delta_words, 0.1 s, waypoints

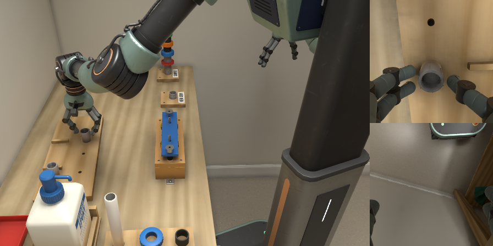R 367 563 1191, 0 100 0, -93 0 -38, 126, tips 0 -75 146, 12 74 147, -12 74 147. L -326 684 893, 0 100 0, -100 0 -3, 38, tips 0 28 146, 12 -27 146, -12 -27 147. Base. Camera 751, 1 59 81, 100 -1 0

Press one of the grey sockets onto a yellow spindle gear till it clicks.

R right 0i500500500m500500500 L right 1 down 22 away 1 cw 1t500500500i500500500m500500500 B500500500
